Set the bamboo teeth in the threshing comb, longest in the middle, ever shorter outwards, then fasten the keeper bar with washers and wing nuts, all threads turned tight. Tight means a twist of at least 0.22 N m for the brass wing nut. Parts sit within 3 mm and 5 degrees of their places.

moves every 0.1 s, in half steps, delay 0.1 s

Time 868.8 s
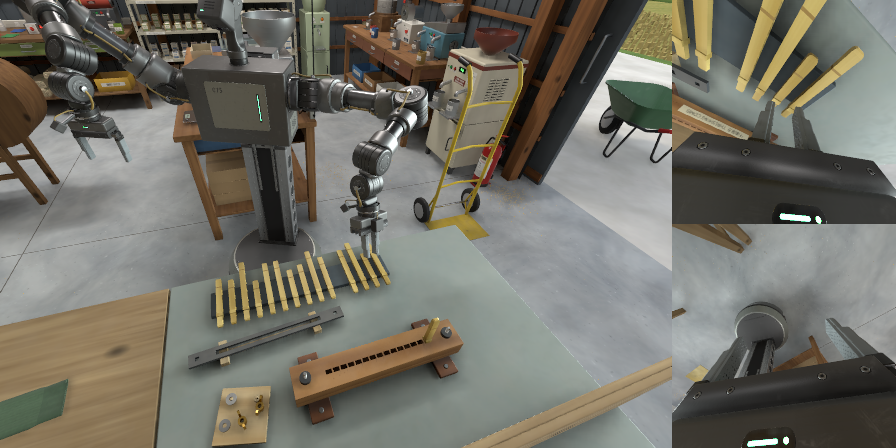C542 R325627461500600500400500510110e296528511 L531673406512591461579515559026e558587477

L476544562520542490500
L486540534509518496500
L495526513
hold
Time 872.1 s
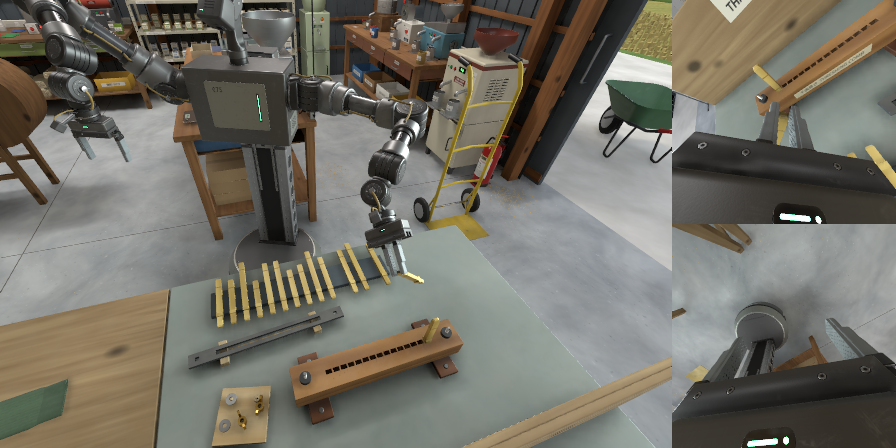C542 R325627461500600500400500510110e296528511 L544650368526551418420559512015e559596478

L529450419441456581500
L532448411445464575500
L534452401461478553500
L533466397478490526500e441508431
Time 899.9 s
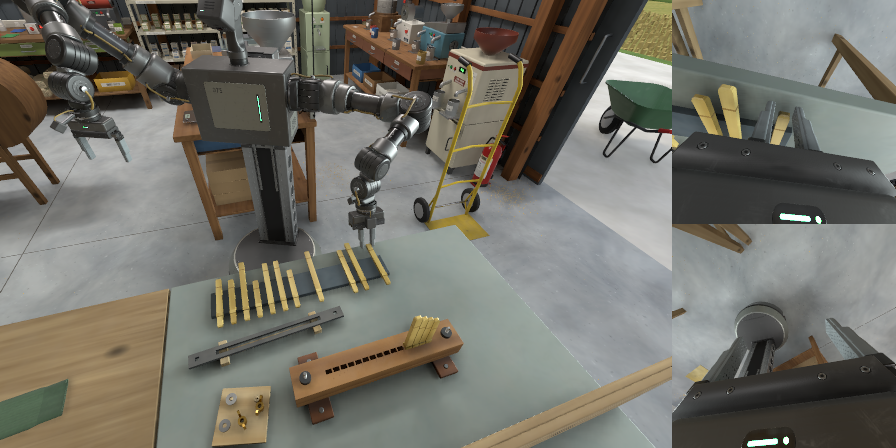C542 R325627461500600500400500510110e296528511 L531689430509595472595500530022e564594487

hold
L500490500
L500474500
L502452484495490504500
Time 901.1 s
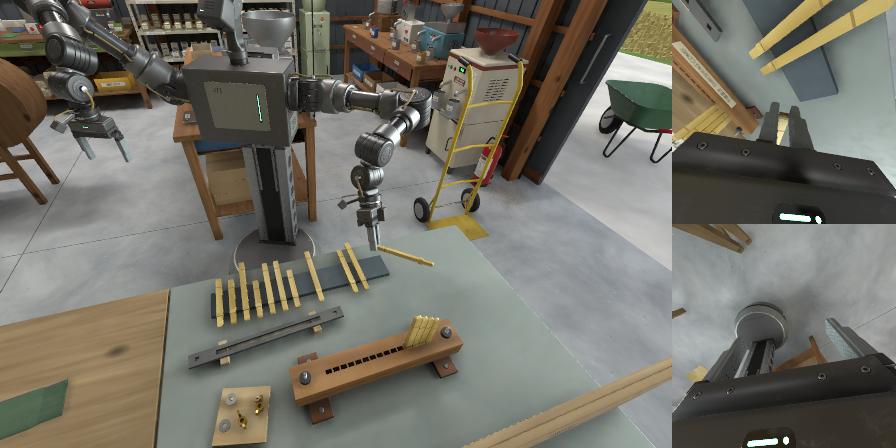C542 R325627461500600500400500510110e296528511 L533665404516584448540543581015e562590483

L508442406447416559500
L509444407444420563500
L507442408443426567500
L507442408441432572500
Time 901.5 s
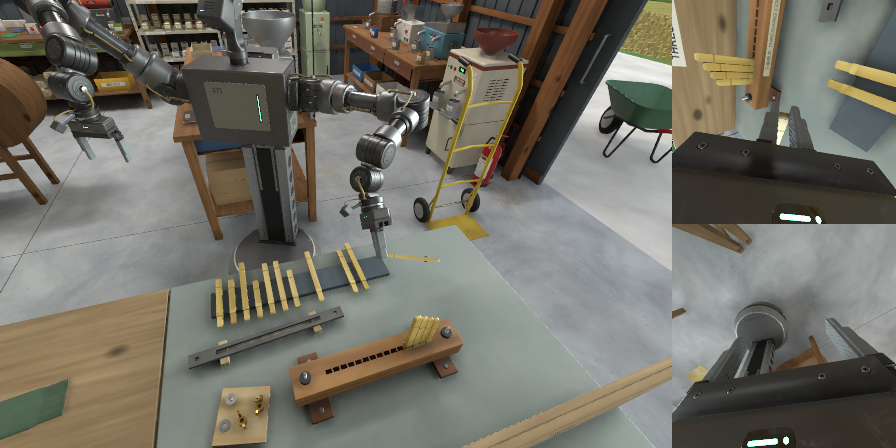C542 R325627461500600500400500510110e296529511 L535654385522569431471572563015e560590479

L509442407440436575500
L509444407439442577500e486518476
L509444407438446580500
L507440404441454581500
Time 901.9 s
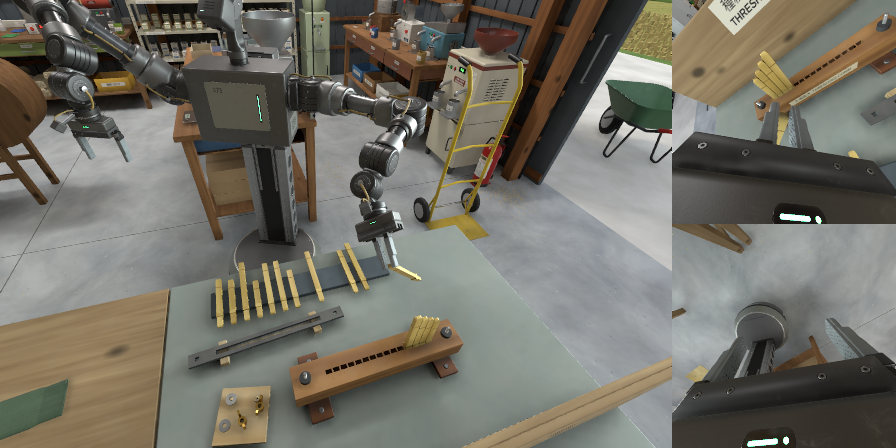C542 R325627461500600500400500510110e296528511 L537643367526550418419558510015e557594475

L509436397444462578500
L513440391456474560500
L518454388475486532500e436510436
L518476404490496513500e436498436
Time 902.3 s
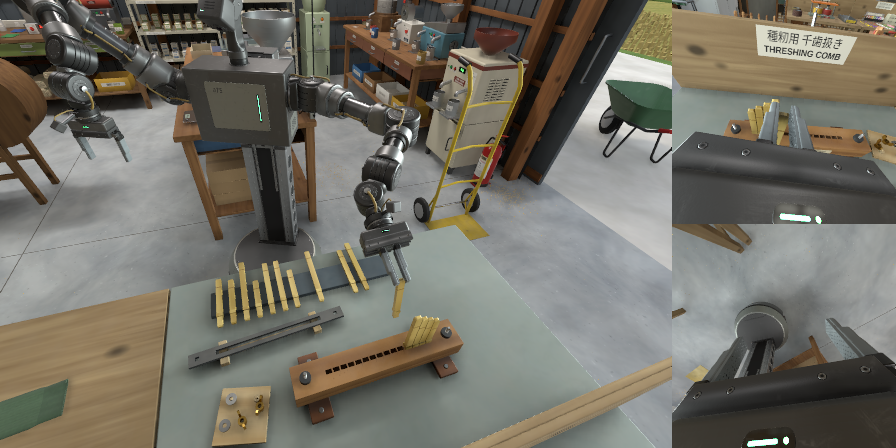C542 R325627461500600500400500510110e296528511 L539631347529532410404507472015e550599467

L513500434
L508516468
L504520490499500498500
L502514499
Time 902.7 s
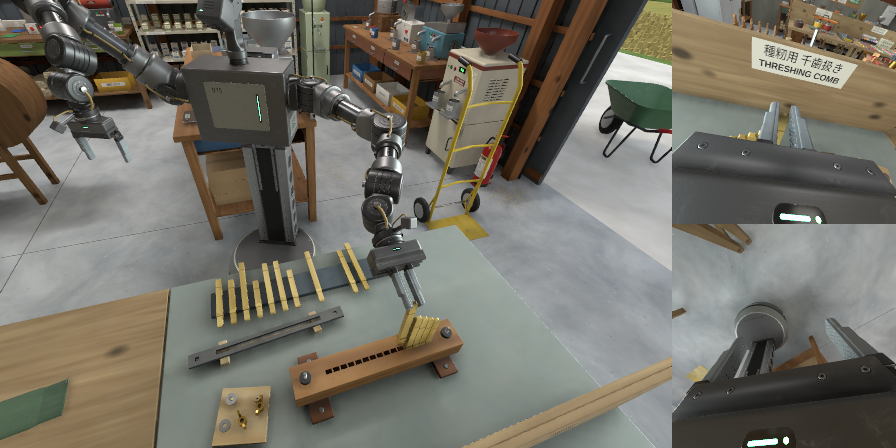C542 R325627461500600500400500510110e296528511 L542630332529530409405500470015e540599457

hold
hold
hold
hold
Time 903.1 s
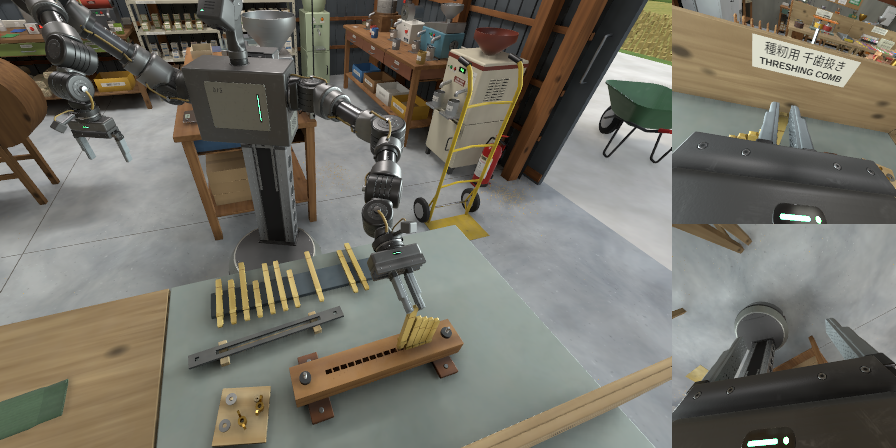C542 R325627461500600500400500510110e296528511 L542631332529529409405501470015e540601457

hold
L503500501
L505502502
L505506502
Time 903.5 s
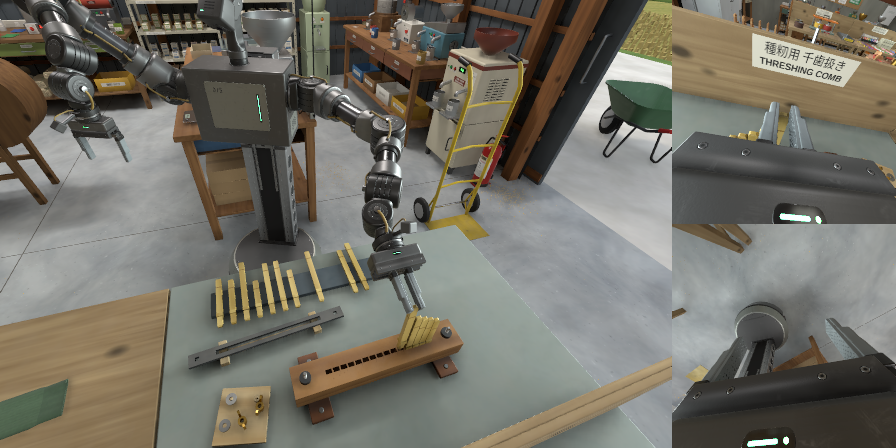C542 R325627461500600500400500510110e296528511 L542631332529529409405501470015e540601457

L503508501
L500510500
L498512501
L500512500
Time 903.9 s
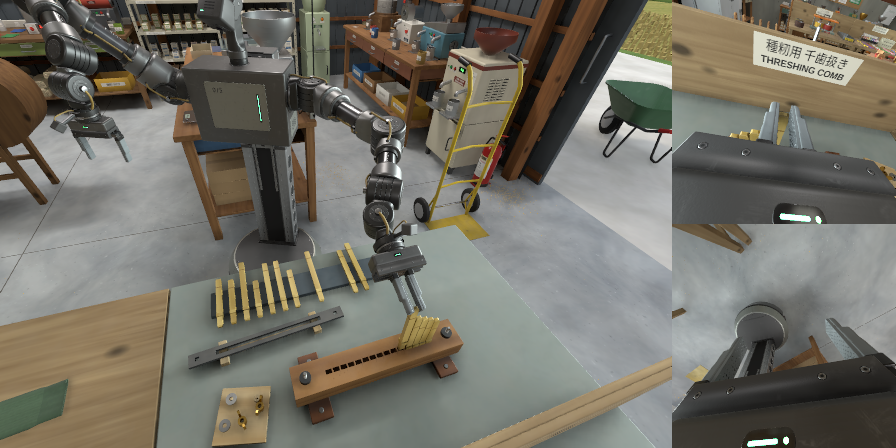C542 R325627461500600500400500510110e296528511 L543633332529529409405501470015e540601457

L500512500
L500512500
L500512500
L500512500
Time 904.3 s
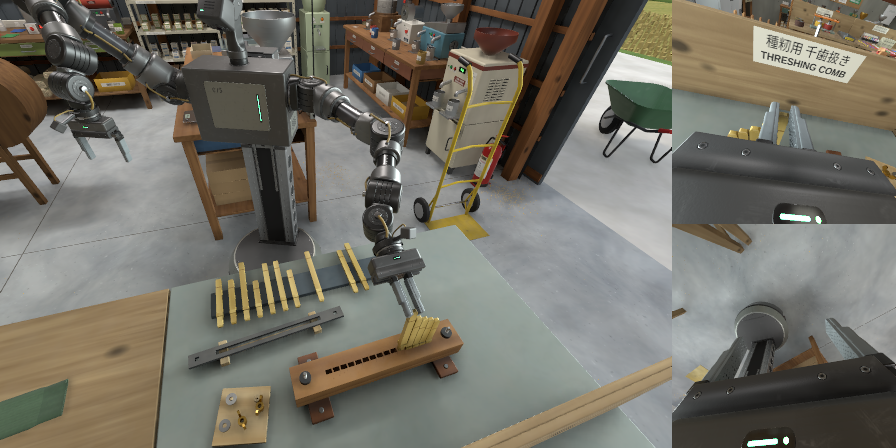C542 R325627461500600500400500510110e296528511 L543636332529529409405501470015e540603457

L500512500
L498512501
L500512500
L501512502
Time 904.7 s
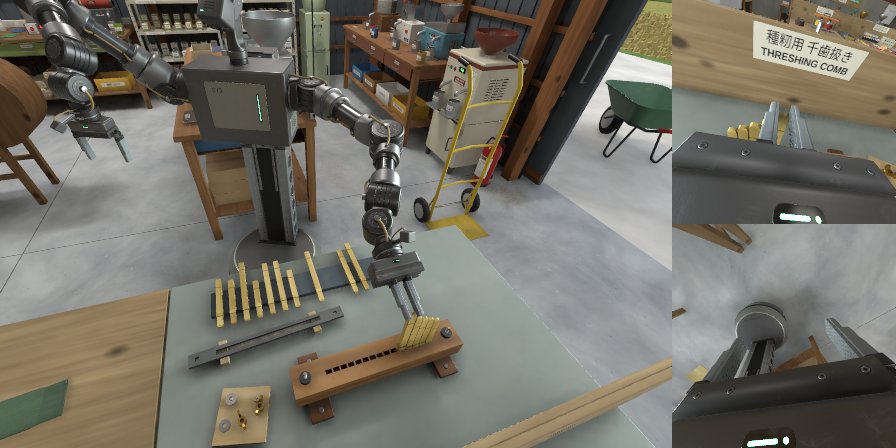C542 R325627461500600500400500510110e296528511 L543638332529529409405501470015e539604457

L501510502
L501506502
L500502500
hold
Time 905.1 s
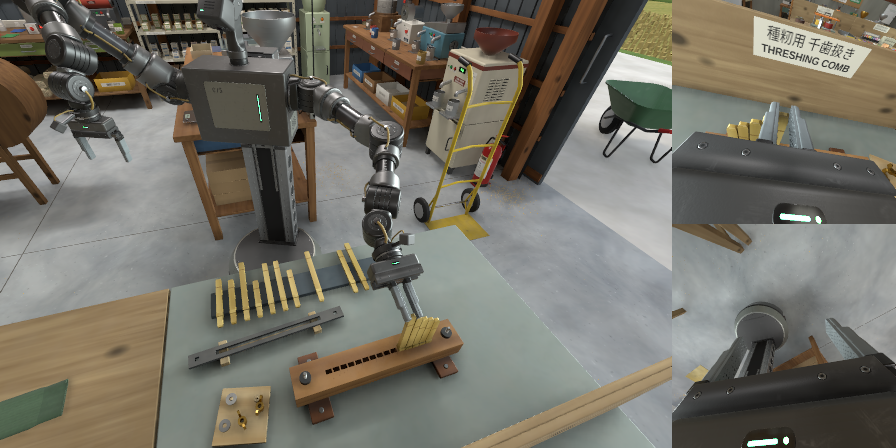C542 R325627461500600500400500510110e296528511 L543640332529529409405501470015e539605457

hold
L500500500500500500511
hold
hold
hold
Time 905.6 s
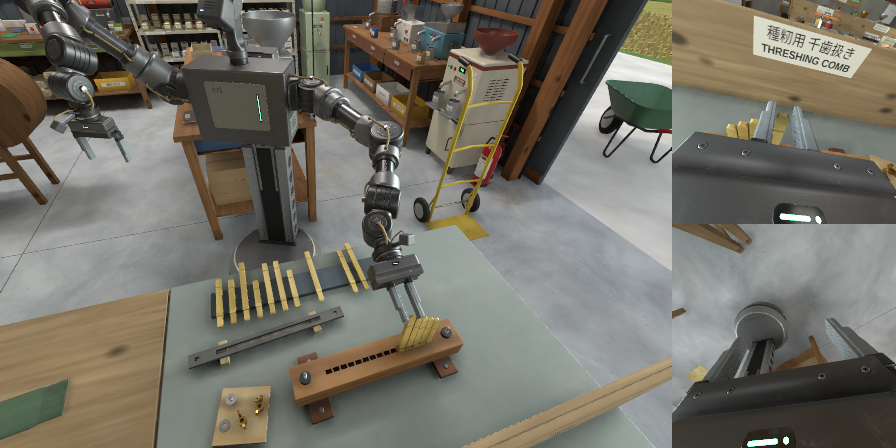C542 R325627461500600500400500510110e296528511 L543640332529529409405501470026e539605457

L497498508
L490498524
L473502544504502494500
L449512565510506487500e536482530
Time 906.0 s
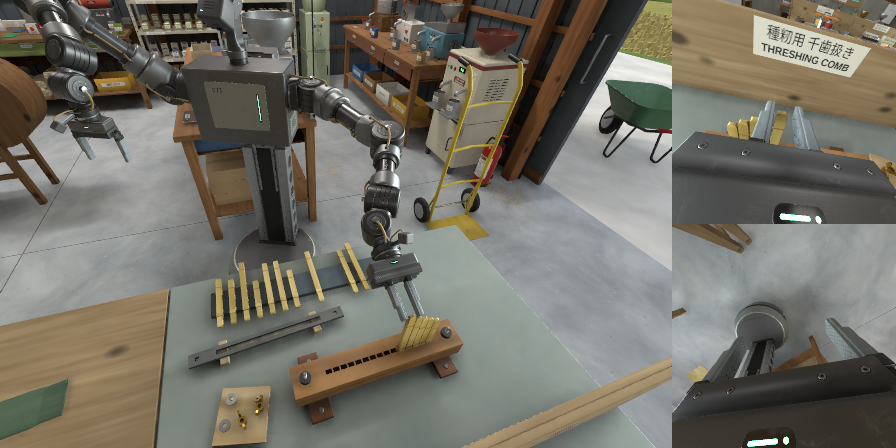C542 R325627461500600500400500510110e296528511 L542640334529529409405501470026e541605458

L427524578524514468500
L414534579541526444500
L408540575553538426500
L409540573557546420500e480456478
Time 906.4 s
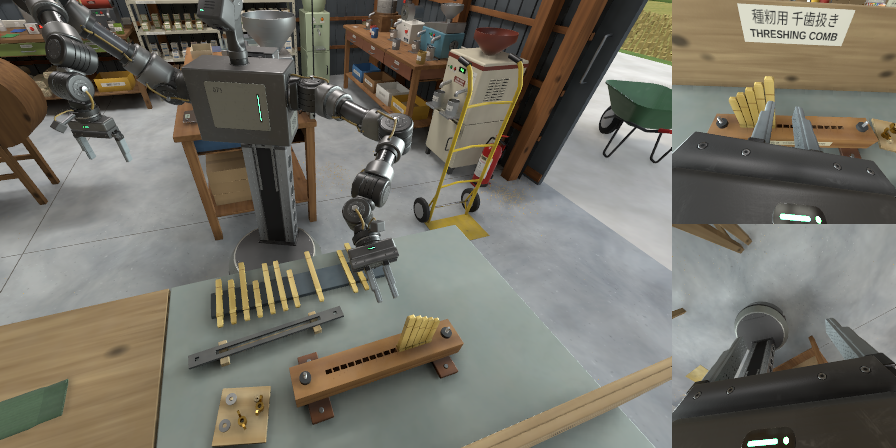C542 R325627462500600500400500510110e296528511 L530644348527537411405524481026e546601463

L413540571559552419500e466454471
L413538573560556421500e455454465
L413540573560562425500e450458463
L413540571557566429500e442458459
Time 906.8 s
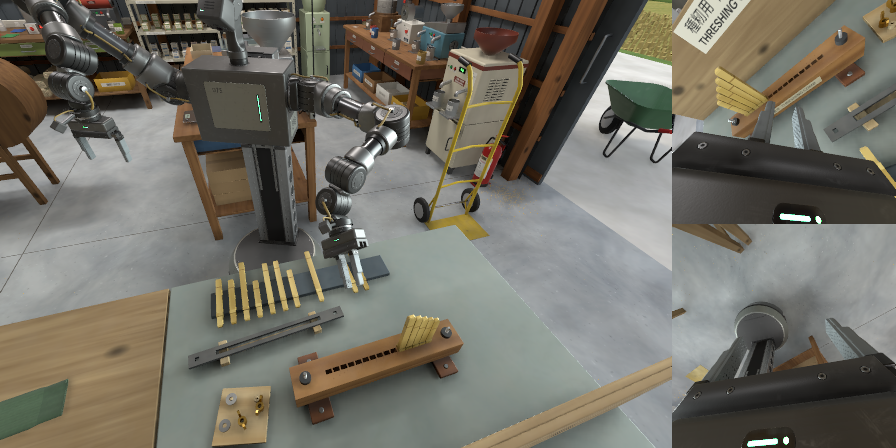C542 R325627461500600500400500510110e296528511 L512652362524556421433569528026e541593458

L411540572556572431500
L413538571555576436500
L413538573553580441500
L413540573553584445500
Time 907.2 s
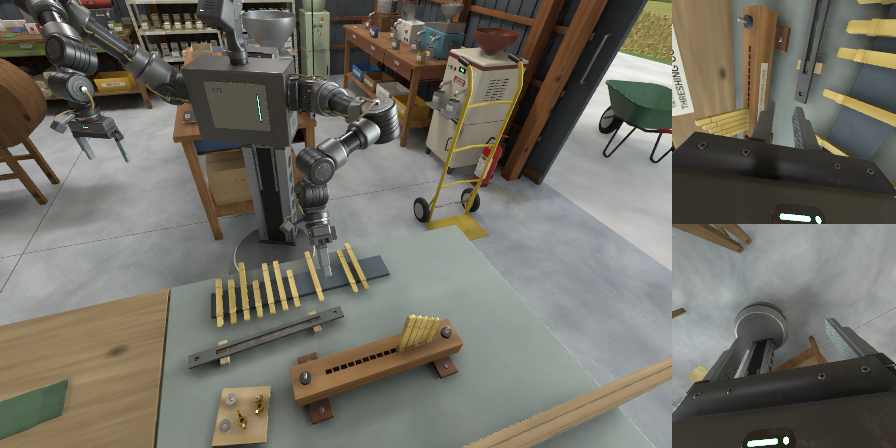C542 R325627461500600500400500510110e296528511 L495660376519573434492568573026e531586452

L413540573551586451500
L411540572550590453500e432478472
L412540574546594459500
L410538575544596466500
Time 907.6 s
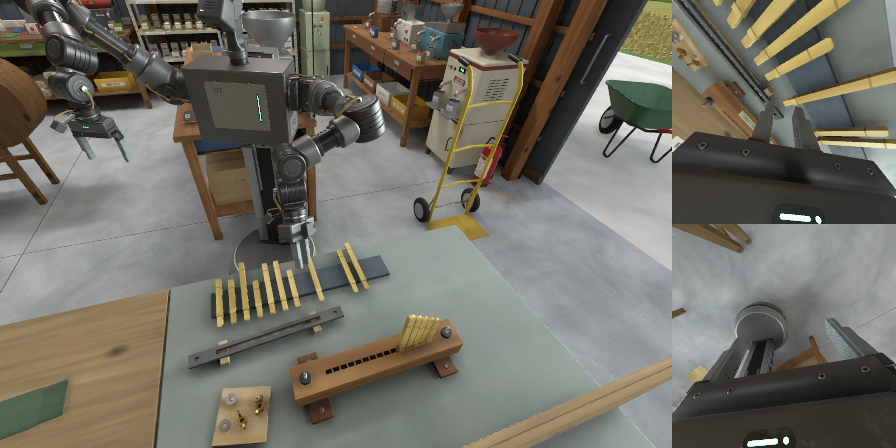C542 R325627461500600500400500510110e296528511 L478668391514587453557532576026e518582446

L412542574538584476500
L415550570528562484500
L433552556516536491500
L458546535507516497500
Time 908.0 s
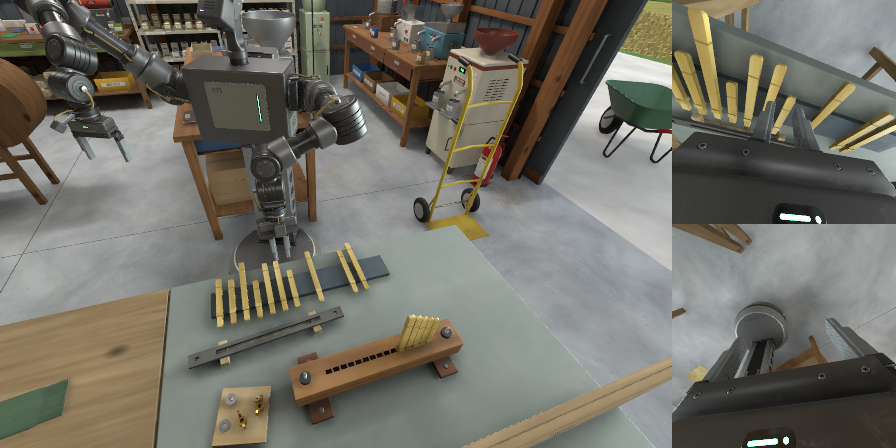C542 R325627461500600500400500510110e296528511 L461676405509595469593503536026e506583441

L481532517
hold
hold
hold
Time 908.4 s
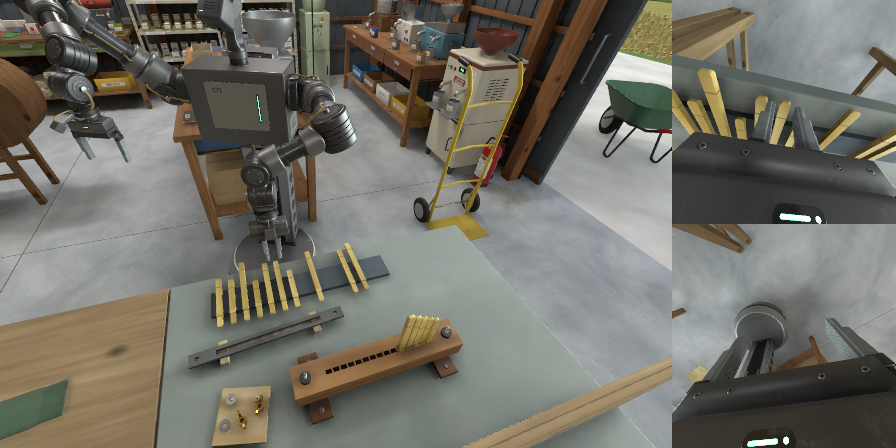C542 R325627461500600500400500510110e296528511 L455683410509596472596500529026e501587439

hold
L499518498
L500536496e490518496
L501536497e490520496
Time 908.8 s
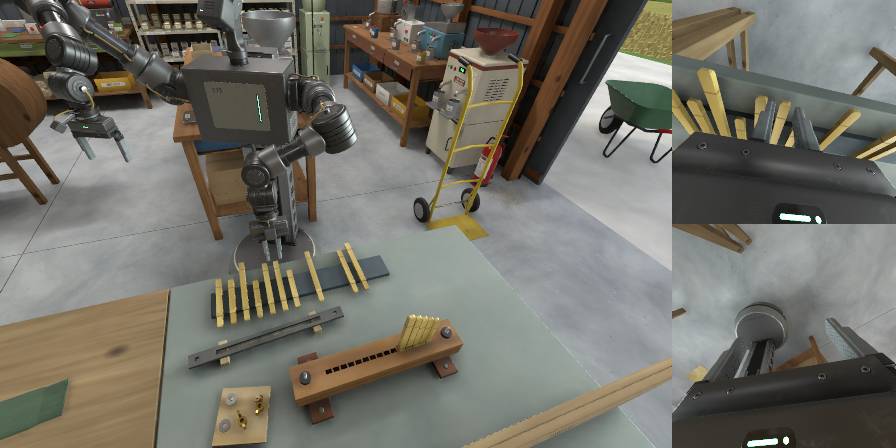C542 R325627461500600500400500510110e296528511 L455684410508596472596500530026e501588439

L499520498500500500474
L501510502
hold
hold
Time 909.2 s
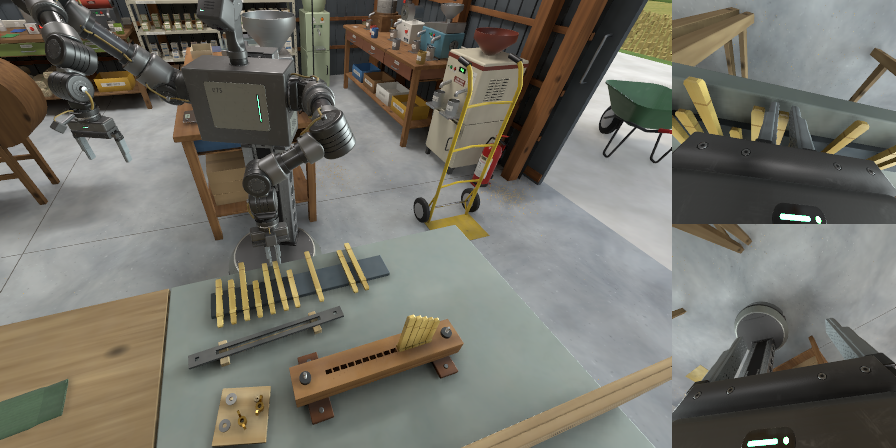C542 R325627461500600500400500510110e296528511 L455689409509596472596500530015e499591439

L500498500
L500484500
L503466497498498501500
L521442483494488502500
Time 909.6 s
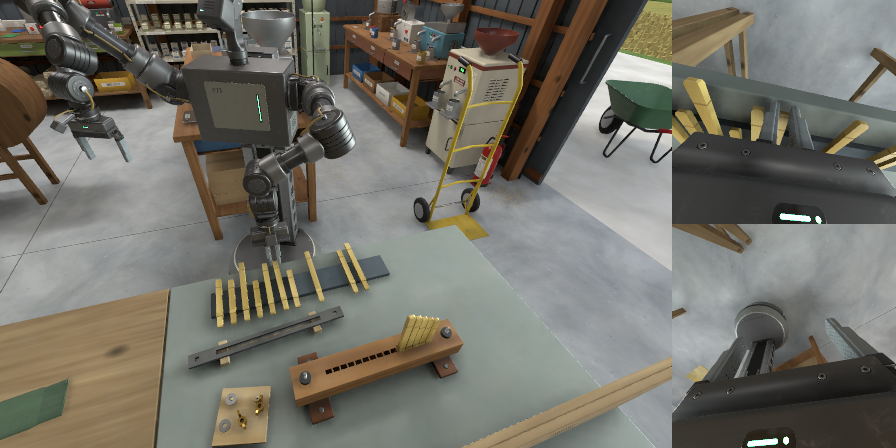C542 R325627461500600500400500510110e296528511 L455688409509596472596500529015e500590439

L542428465490472506500
L564426445478446514500
L578436433466422523500
L584442426458410530500e559484523
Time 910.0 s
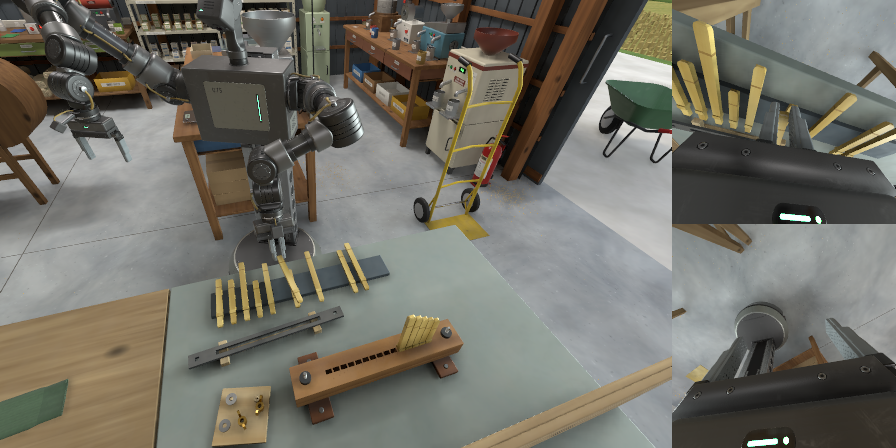C542 R325627461500600500400500510110e296528511 L462675403510594466588507546015e507583441

L583444429456408536500e555488523
L579444430454410541500e556492524
L579442430452412546500
L579442430449416549500
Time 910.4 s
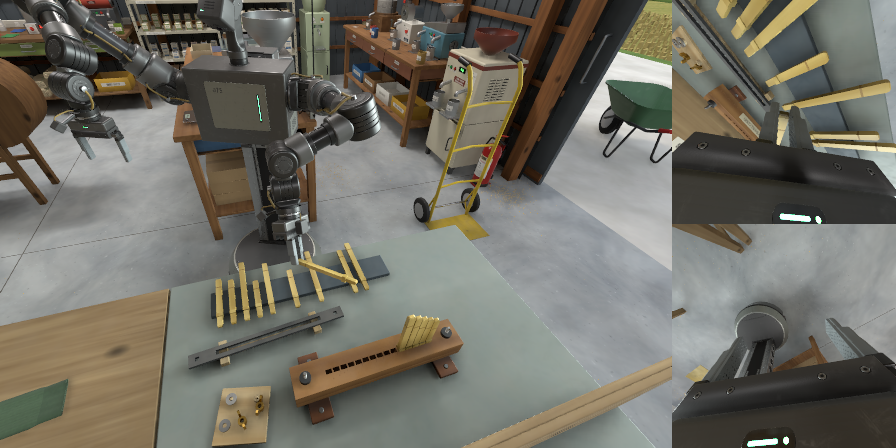C542 R325627461500600500400500510110e296528511 L478664389516584448540542581015e518581446

L581442429449418554500
L581444429447424559500
L582444431446428564500
L582444431443432567500e559526536
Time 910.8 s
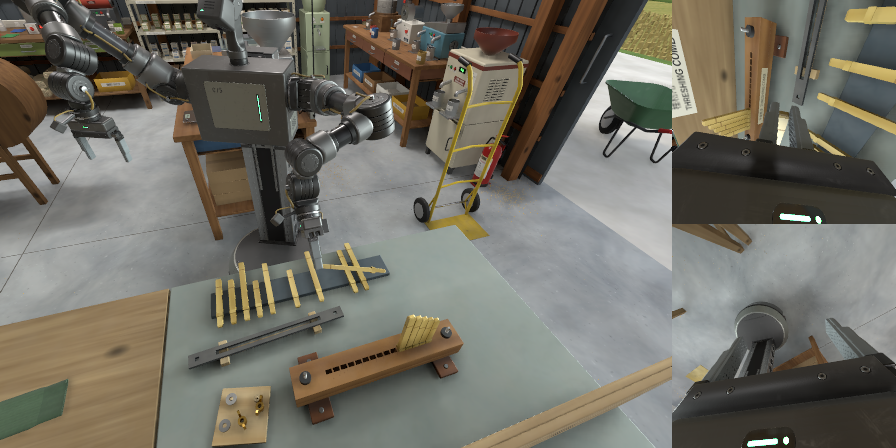C542 R325627461500600500400500510110e296528511 L494653375521570432476571566015e529583451

L582442431444436569500e551526535
L580442432442442574500e551528533
L580442432441448577500
L580442432442454579500
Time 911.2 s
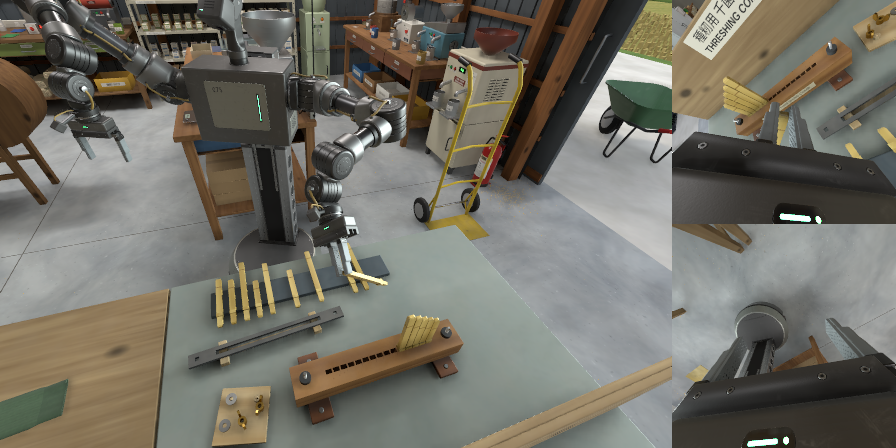C542 R325627461500600500400500510110e296528511 L510642361526553419423562516015e540589458

L583440429442458579500
L585440423452468566500e513524510
L582442420463480546500e495510498
L567456416480492524500e474502474
